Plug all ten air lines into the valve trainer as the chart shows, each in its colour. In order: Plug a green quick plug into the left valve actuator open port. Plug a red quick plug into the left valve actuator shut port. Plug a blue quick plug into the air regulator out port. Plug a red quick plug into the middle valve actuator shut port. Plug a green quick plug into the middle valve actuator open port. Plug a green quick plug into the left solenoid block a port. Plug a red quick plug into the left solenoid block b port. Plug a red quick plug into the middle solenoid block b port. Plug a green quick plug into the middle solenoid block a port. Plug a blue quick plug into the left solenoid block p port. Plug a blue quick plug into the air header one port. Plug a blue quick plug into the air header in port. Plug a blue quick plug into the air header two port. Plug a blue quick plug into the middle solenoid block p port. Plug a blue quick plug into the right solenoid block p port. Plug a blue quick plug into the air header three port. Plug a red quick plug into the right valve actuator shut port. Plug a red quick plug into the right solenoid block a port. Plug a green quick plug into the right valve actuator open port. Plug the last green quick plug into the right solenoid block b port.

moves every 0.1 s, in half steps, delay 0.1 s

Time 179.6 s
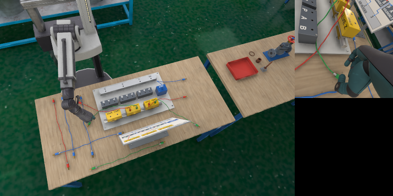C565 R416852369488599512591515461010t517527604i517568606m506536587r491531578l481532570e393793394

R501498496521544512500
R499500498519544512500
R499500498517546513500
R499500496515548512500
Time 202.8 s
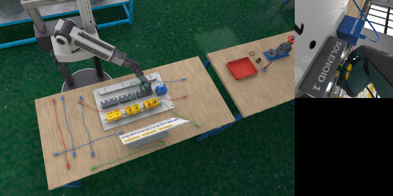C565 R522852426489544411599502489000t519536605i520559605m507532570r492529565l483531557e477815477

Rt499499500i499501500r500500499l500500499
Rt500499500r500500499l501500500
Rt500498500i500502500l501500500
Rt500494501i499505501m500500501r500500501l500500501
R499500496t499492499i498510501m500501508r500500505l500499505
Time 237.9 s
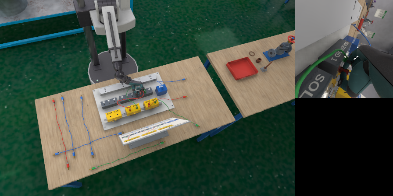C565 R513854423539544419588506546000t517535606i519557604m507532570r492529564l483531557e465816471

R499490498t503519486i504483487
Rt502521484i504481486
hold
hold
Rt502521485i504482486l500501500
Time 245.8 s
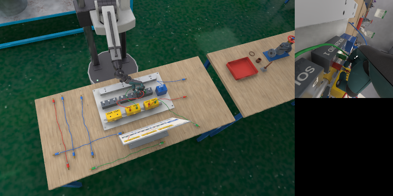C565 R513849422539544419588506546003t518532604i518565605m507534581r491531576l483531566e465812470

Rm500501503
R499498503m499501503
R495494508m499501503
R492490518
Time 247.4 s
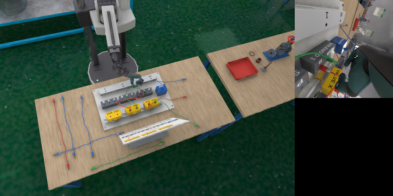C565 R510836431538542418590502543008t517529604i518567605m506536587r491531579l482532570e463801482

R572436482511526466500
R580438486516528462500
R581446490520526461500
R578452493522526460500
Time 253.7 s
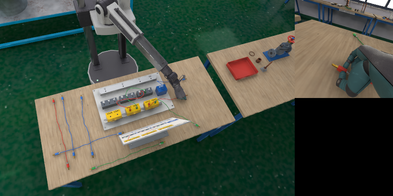C565 R606866428542590510530497405000t518535605i519558603m507532577r492529570l484530560e556816466

R497482497i501496498m500500497l500501499
hold
Rt500502498m500501498r500501498
hold
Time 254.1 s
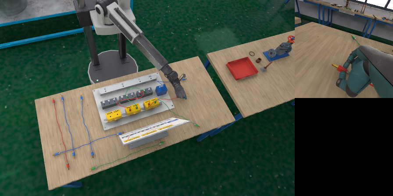C565 R605864428542590510530497405000t518535604i519558604m507532574r492528568l484531559e556814465

R497506499
R497516499t499502498r500500498
R499524498
R499528498
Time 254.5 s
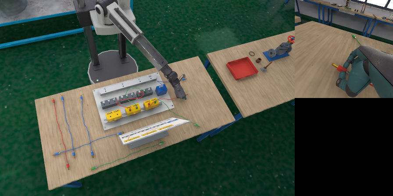C565 R605867428542590510530497405000t519535605i519558603m507533573r492529567l484531559e556817465

R499526498
R497522499
R497514499
hold
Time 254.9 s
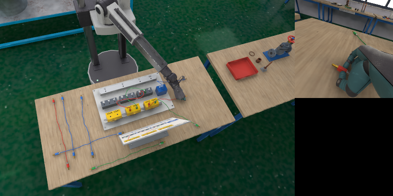C565 R605872428542590510530497405000t518535605i519558603m507533573r492529567l484531559e556821465

R499502498
hold
hold
Rt499503497i501495497m500500499r499500497
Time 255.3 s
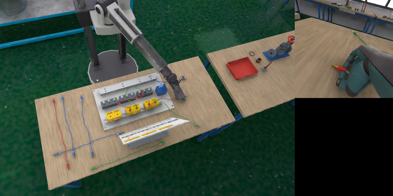C565 R605872428542590510530497405000t519535605i519558603m507533573r492529567l484531559e556821465

Rt499501499i500497499r500500499
Rt500500501i499500500m500500501r500500501
Rt500499500i500501500m500500501r500500501
hold
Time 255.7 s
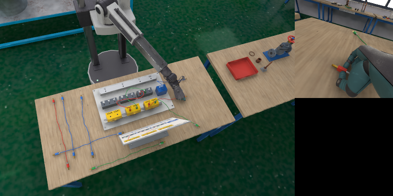C565 R605872428542590510530497405000t519535605i519559604m507533573r492529568l484531559e556821465

Rt500498500i500501500r500500499
Rt500498500i500501500
Rt499494500i499505501r500500499
Rt499492500i499510502m500501503r500500503l499500502
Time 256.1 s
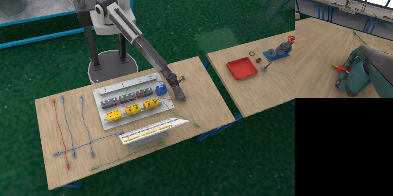C565 R605872428542590510530497405001t519531605i519561604m507533573r492529568l484531559e556821465

Rt499495500m500500507r499502505l499501509
Rt499499500i499504501m500502511r499502506l499501508
Rm500503510r500500504l500500504
Rt500501499r500501503l500501502
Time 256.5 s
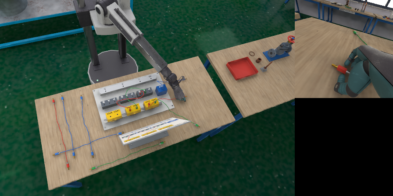C565 R605872428542590510530497405010t517527605i518569606m507535584r492530574l482532566e556821465

R492490496r500501503l500501502
R480476492l500501505
R471466489
R468464488l500500502
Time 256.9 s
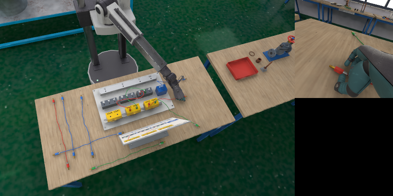C565 R602868427542590510530497405010t518527604i518569606m507536586r492531578l482532570e553817464

R476472492l500500501
hold
hold
R499500498
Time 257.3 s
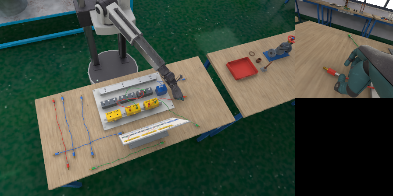C565 R599865426542590510530497405010t518527604i518569606m507536586r492531578l482532570e550814464

hold
R507502502500504500500
R522510509500508500500
R530518513500510500500
R525524510
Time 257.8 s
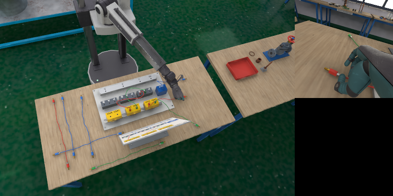C565 R602866427542590509526497404010t518527604i518569606m507536586r492531578l482532570e555816466

R515524505500504500500
R508522504
R503518501
R500516500
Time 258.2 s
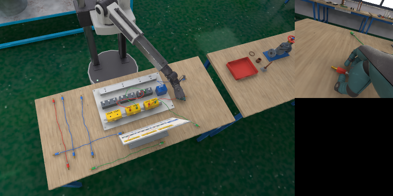C565 R605871429543590507523497403010t518527604i518569606m507536586r492531578l482532570e557820467

R497512499
hold
Ri500499500
hold
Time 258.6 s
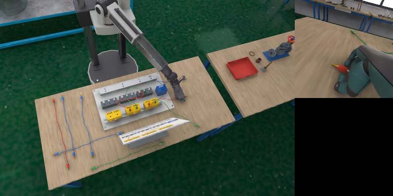C565 R605873429543590507523497403010t518528604i518568605m507536586r492531578l482532570e557821467

Rt499500501
Rt499503501i500497500
Rt499505500i500495499
hold
Ri501495499
Ri501495499
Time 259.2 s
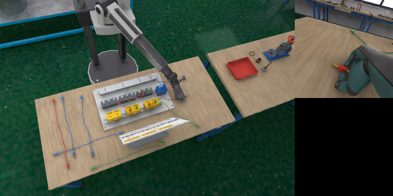C565 R605873429542590507523497403003t518532603i518563604m507536586r492531578l482532570e557821467

Rt500502501
Ri499500500
Rt500502499i501497498r500500499
Rt500506497i501493496m500498496r500499496l501499497
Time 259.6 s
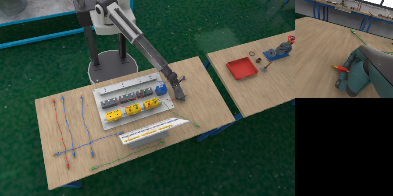C565 R605873429542590507523497403001t518533604i519561604m507536586r492531578l482532570e557821467

Rt500508496i502490495l502499496
R499498498t500508497m500498496r500499496
R499490498m500498496r500499496l502499496
R499482498t500507497m500498496r500499496l501499496
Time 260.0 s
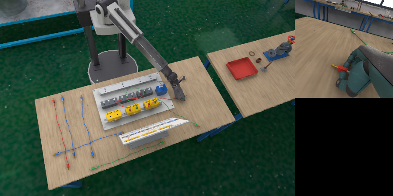C565 R605872429542590507523497403000t518534604i519558603m507534581r492530574l483531565e557821467

R497478499t500503498i501496499m500499496r500499496l501499496
R495472498i500498499m500499496r500499496l501500497
R492462496i500497499m500499496r500499496
R495466498m500499496r500499496l500501498
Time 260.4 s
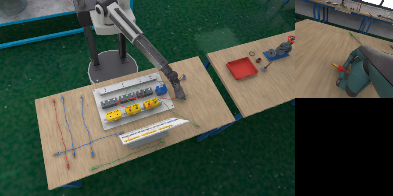C565 R605866428542590507523497403000t519535604i519558603m507532576r492529570l484530561e557816467

R497482499t499501498m500500497r500500496
hold
hold
R499512498
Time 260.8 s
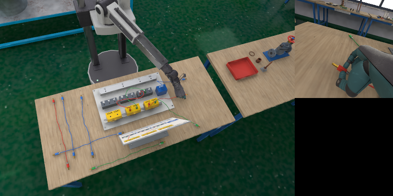C565 R605864428542590507523497403000t519535604i519558604m507532573r492529567l483531559e556814467

R497522499t499502498r500500498
R497528499
R499526498
R499524498
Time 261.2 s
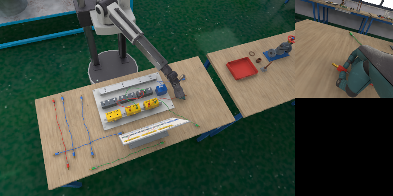C565 R604869428543590507523497403000t518535604i519558604m507532573r492529567l483531559e556818467

R499520498
hold
R497502499
Ri501496497m500500499r499501498
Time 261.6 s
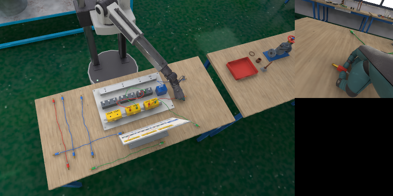C565 R604872428543590507523497403000t519535604i519558604m507532573r492529567l483531559e557820467

hold
Rt499502499i500497498r500500498
Rt500501500i500499500r500499500
Rt500499500i500500501m500500501l501500500
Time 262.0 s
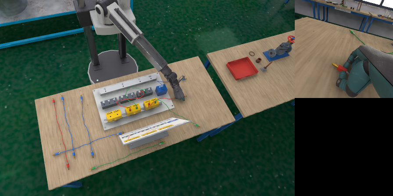C565 R604872428542590507523497403000t519535605i519558603m507532572r492529566l483531559e556820467

Ri500501501l501500500
Rt500498500i500501500l501500500
Rt500498500i500501500l500500501
Rt500496500i499503500
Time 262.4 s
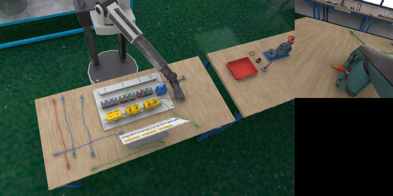C565 R604872428542590507523497403000t519533604i519559604m507532573r492528567l483531558e556821467

Rt499494499i498509501m500501503r500501503l500500502
Rt499495500m500502506r500502505l500501505
Rt499498500i499505501r499501506l500500504
R497498499r499502505l499501509
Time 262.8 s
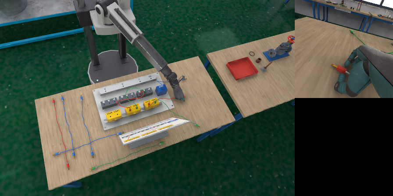C565 R604872428542590507523497403009t518527604i518568605m507534578r492530572l483531562e556821467

R488484496m499501503r499501503
R476470492m499501503r500501503
R469464492m500501503r500500502
R469466492m500501503r500500502l501501502
